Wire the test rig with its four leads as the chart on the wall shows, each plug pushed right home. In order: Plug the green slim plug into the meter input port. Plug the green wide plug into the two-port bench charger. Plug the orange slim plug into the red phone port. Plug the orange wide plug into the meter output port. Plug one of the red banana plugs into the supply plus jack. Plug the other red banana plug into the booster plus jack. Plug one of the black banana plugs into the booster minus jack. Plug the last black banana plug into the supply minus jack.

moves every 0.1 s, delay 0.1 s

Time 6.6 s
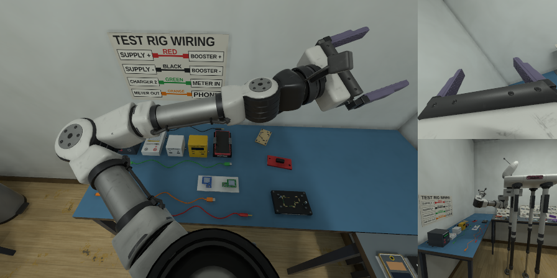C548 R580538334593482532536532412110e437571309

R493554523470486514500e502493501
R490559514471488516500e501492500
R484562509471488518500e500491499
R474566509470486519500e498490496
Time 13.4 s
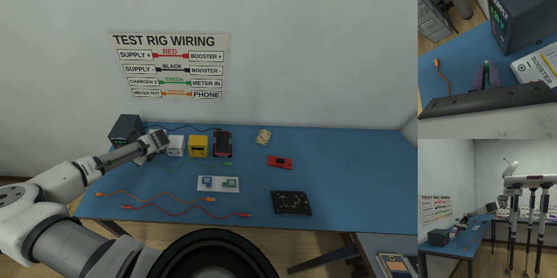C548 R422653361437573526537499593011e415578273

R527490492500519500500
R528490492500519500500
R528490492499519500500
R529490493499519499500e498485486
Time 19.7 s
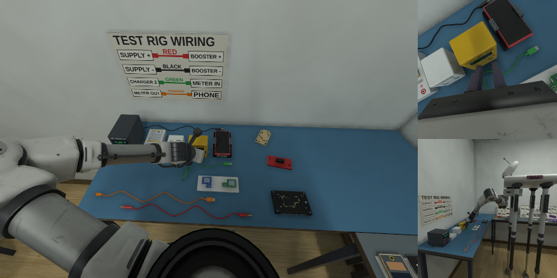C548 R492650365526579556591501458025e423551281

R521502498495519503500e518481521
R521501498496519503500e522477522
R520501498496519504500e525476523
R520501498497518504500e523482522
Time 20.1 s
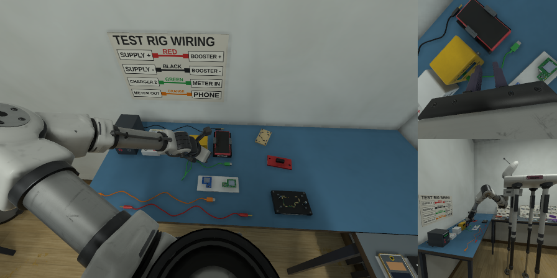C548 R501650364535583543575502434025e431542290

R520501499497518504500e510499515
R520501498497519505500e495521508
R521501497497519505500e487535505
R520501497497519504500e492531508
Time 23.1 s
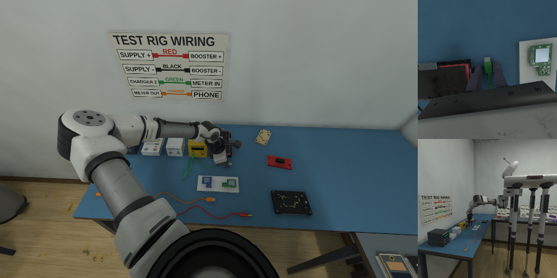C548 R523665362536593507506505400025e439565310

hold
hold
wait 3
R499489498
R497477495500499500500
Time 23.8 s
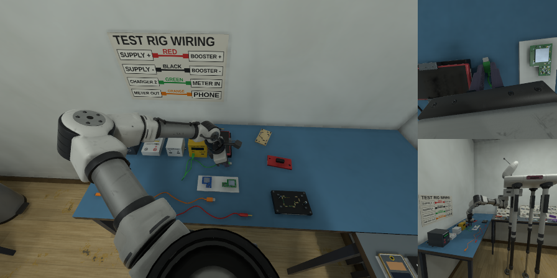C548 R523665362536593507506505400015e438564309

R492468488500493500500e490472482
R487466482500486500500
R484467477499483500500e482475468
R483470474499482500500e473495461
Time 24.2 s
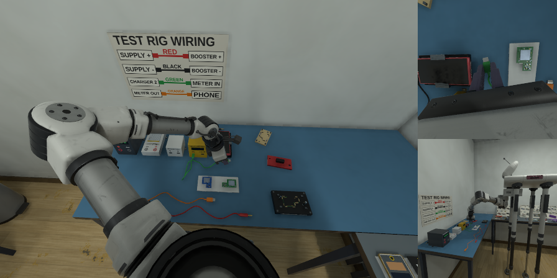C548 R518651356534593512520505402015e433552299

R481471473499481500500e470505457
R479472474499481500500e475500457
R475475476499482500500e477501455
R469481479499482500500e481498453
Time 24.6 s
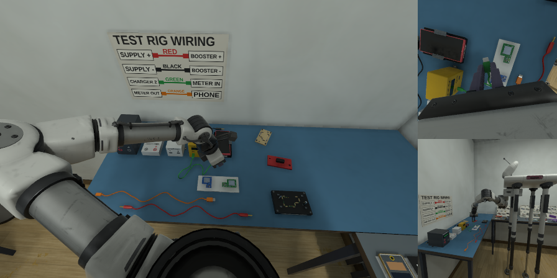C548 R511640346530593519543504410015e424553285

R462488484500481500500e486495453
R458495489500481500500e489496455
R456500492499482499500e487511455
R455502494499482499500e489515457
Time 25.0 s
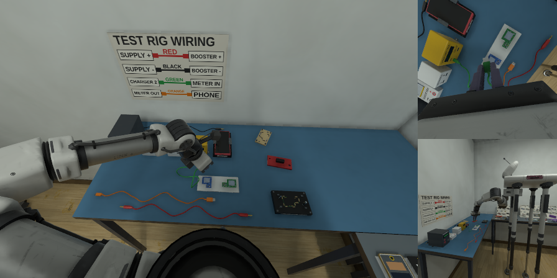C548 R495634339524593527566504425015e417551265

R454503495499482500500e494507461
R455504496500481501500e498500467
R458509502500481501500e499501479
R464514510499481500500e499505495
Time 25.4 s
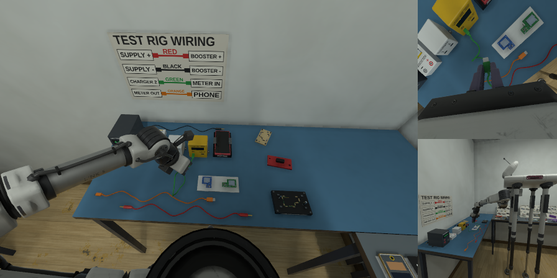C548 R473636337516593532586503449015e414556246

R478521522499481500500e498510517
R491525532500482500500e498515534
R499527536500482500500e499519542
R500527536500482500500e502521543
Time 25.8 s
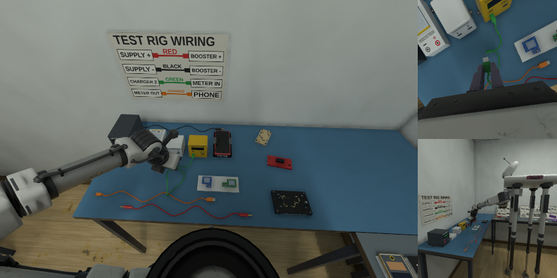C548 R465645347508594534597501474015e413562257

R500525532500484500500
R500522527501488501500
R500516519501494501500
R500511512500498500500
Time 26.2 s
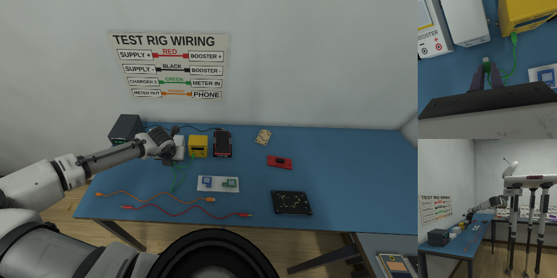C548 R465654359501594535600501494015e414568269

R500507507
R501504505
hold
R500500501
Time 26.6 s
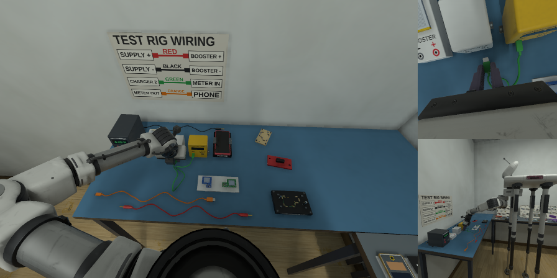C548 R466658363500594535600501496015e415572273

hold
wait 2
R500500501
R501500503
R502500505500500501500
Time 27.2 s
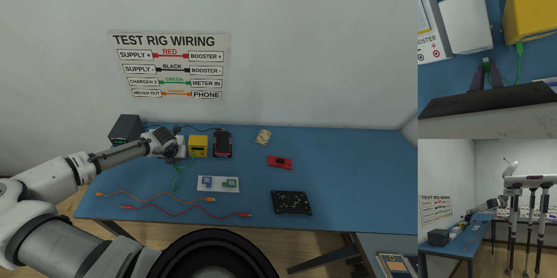C548 R466658364500594535600501496015e415572273

R502500505499500501500
R501500505
R500500506
R500501506
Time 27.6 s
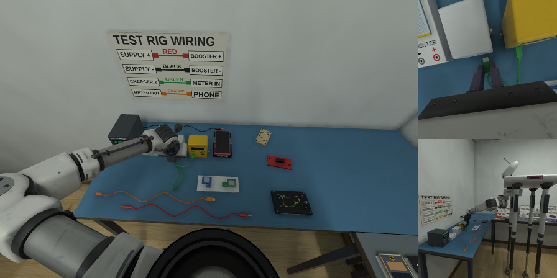C548 R466658366499594534600502496015e416572276

R501502505
R501502504
R500501505
R500500505e502497505
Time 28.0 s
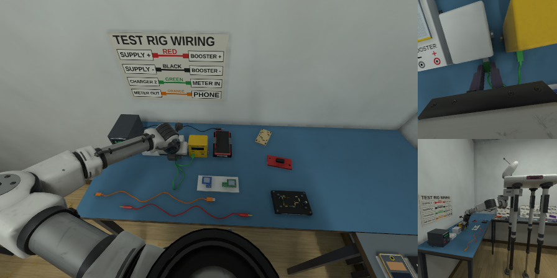C548 R466658368499594534600502496015e417573278

R500500506
R500500507
R500500508
R500500510
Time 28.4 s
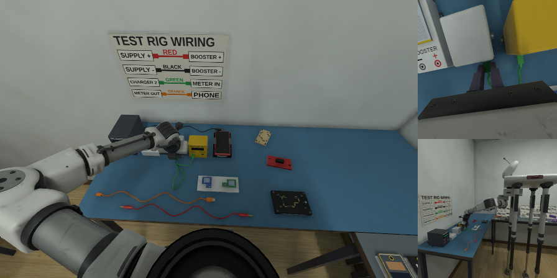C548 R466659369499594533600502496015e418573280

R500500510
R500500509
hold
R500500509
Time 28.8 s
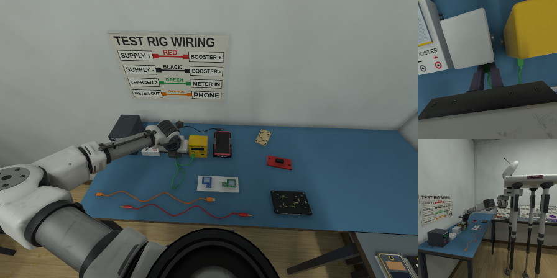C548 R467659370499595532600502496015e418573281

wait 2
R500500505
R500500501503500500514
R500500500502500500511
hold
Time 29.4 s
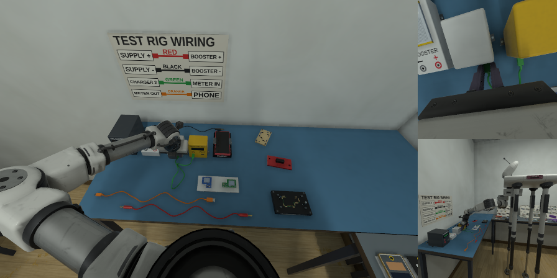C548 R466659370499594533600502496015e418573279

hold
hold
hold
R499498499
R498489496501499500500
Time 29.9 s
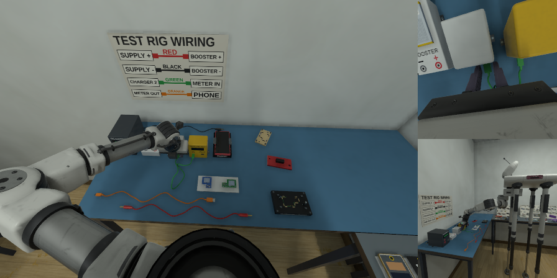C548 R466659370499594534600502496026e418573279

R496480491501497500500
R487479486500491500500e495484482
R478484484500485500500e495486480
R472493482500481500500e495491479
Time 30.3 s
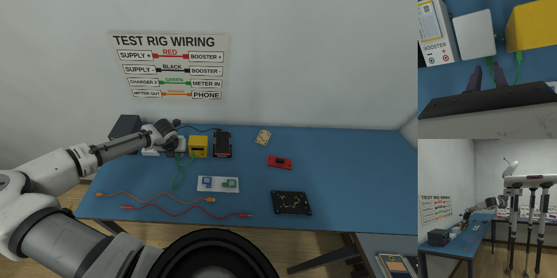C548 R464652366497594535600502502026e416569275

R469499482500480500503e495495479
R468501483500481500500
R467501482500481500500
R467501482501481500495
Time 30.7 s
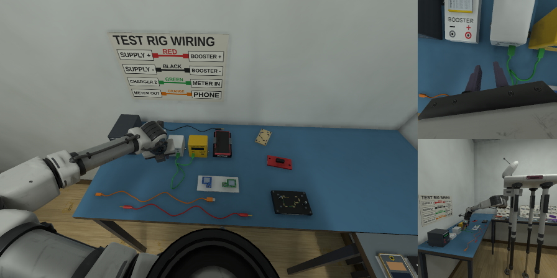C548 R449650358487594532594502533029e413566263

R468501482501481500500
R468501482500480500500e498499483
R468501483500480500505e499495485
R467501482500481500500
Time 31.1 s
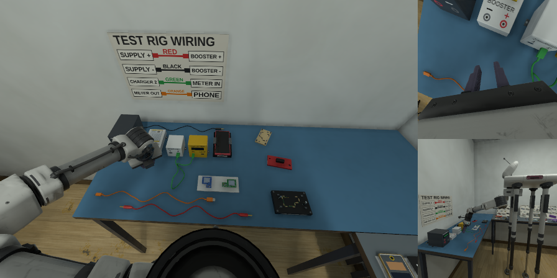C548 R435651350478594528581501559024e412566254

R468501482501481500500
R468500482501481501500
R468500482500481501500
R468501482500481500500e500499487
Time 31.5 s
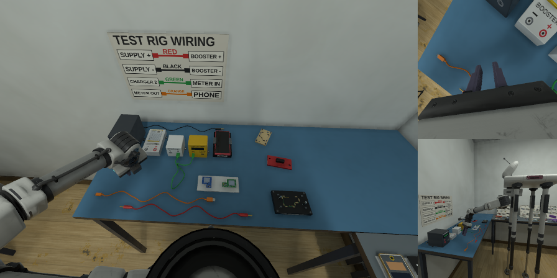C548 R421651343471593522561501579024e412566247

R468501481500480500500e500499487
R468501481500480501500e500500489
R469501482501481501500e500502489
R469501482501481501500e500502489
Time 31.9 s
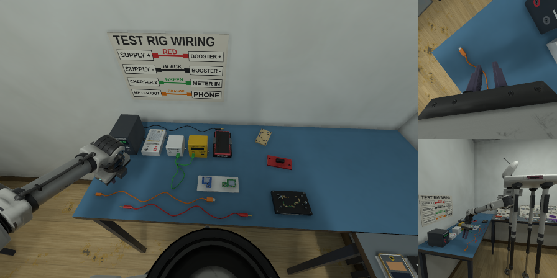C548 R407651335466593513535500594024e412567242

R469502482500481501500e500503491
R473506484500483500500e500504496
R478510487500486500500
R487512491500492501500
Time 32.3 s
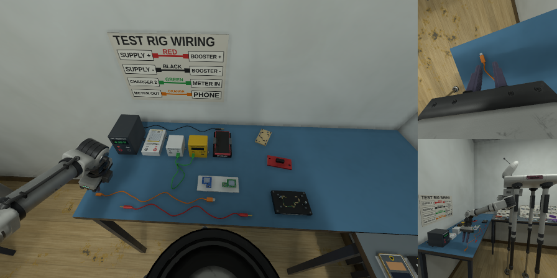C548 R395653328463593504510499600024e412568239

R495512496
R498510499
R499507500
hold
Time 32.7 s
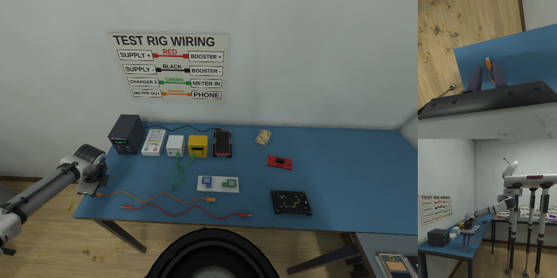C548 R392658326462593502505500600024e412571239

hold
hold
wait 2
R500506500
R500512501
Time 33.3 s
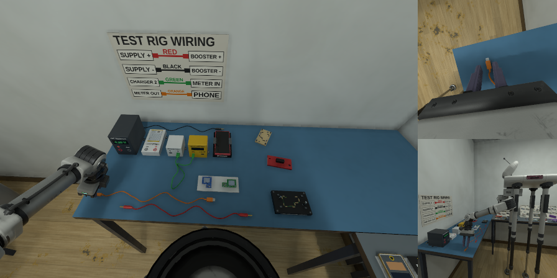C548 R392658326462592502505500600024e411572239

R500514501
R500512501
R500508500e500501503
R500505500e500499503
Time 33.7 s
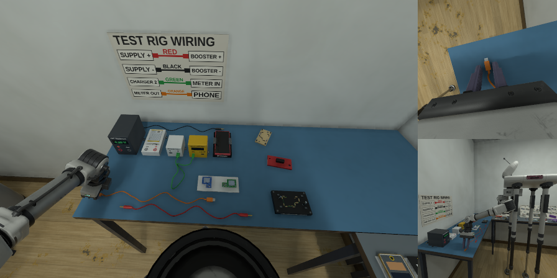C548 R392664326462593502505500600024e411575241

Re500500501
hold
hold
R500500500500501500476
hold
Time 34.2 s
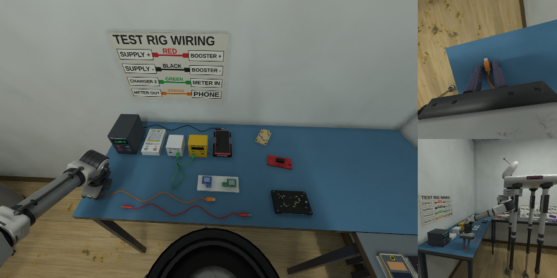C548 R392664326462593502505500600024e411574241

hold
hold
hold
hold
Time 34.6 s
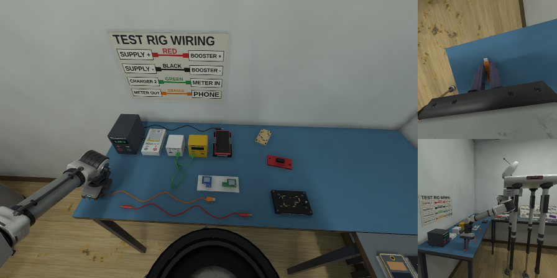C548 R392664326462593503506500600011e411574241

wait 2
R502489500
R504475501
R509463503500504499500
R516456505500510499500e504470493
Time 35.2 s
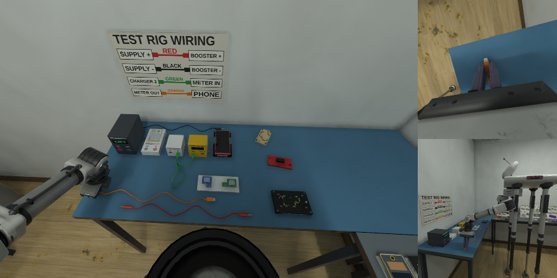C548 R394657327462593503507500600011e412569239

R522454507500514500500
R528456509500516500500
R536466511499517500500
R543475514499517500500e503482506
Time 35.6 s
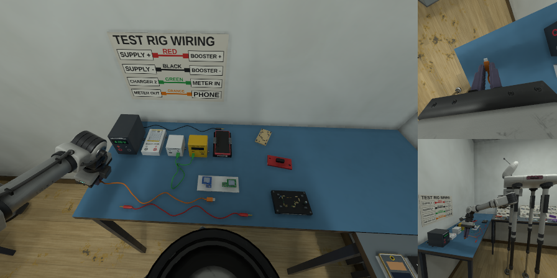C548 R404638330464593511528499596011e414558237

R548486516500517500500e501489511
R551495515500518499500e500495514
R552500515500518499500e499499517
R552500516500517500500e499500522
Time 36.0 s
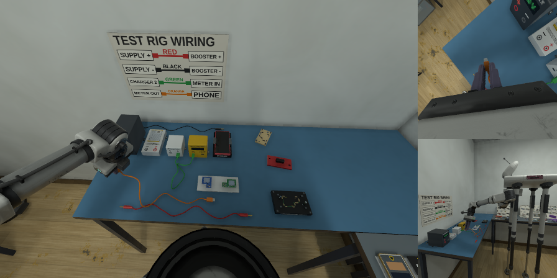C548 R425634336468593520552500585011e414555243

R553500516500517500500e500501527
R553500516500517500500e500501528
R552500515500518499500e502501530
R552501515500518499500e504501533
